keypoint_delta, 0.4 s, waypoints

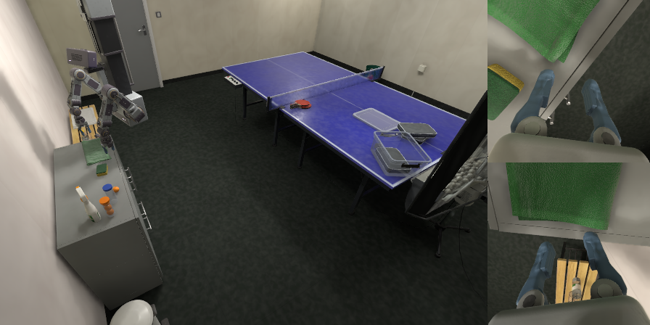R -1243 1143 1694, 14 98 -11, -63 0 -77, 36. L -968 1143 1469, -14 98 11, 64 0 77, 36. Base. Camera 1227, 1 65 76, 100 -1 0

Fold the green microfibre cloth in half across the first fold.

R499500501501500499501500499 L499500501501500499501500499 B492418639
